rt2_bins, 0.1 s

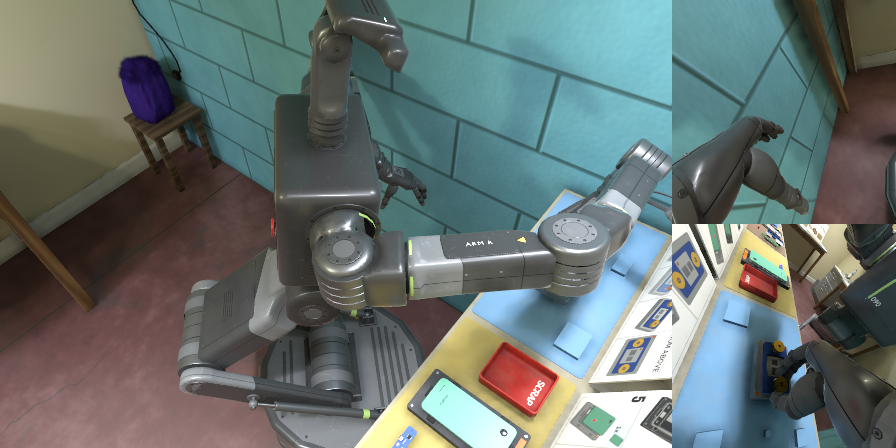R 510 -96 847, 0 0 -100, -95 -31 0, 24, tips 15 26 124, 24 64 125, 7 66 125, -10 41 66, -22 39 59. L 238 325 610, 0 0 -100, -100 0 0, 96, tips 15 12 123, 21 -106 124, 4 -106 125, -13 -107 122, -28 -104 102. Base. Camera 51 -672 1688, -1 66 -75, 99 -8 -9

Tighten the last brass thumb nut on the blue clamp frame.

0 128 128 128 128 128 104 210 128 130 128 128 127 128 128 127 128 128 128 128 128 128 128 128 128 128 128 128 128 0 128 128 128 128 128 128 128 128 128 128 128 128 128 128 128 128 128 128
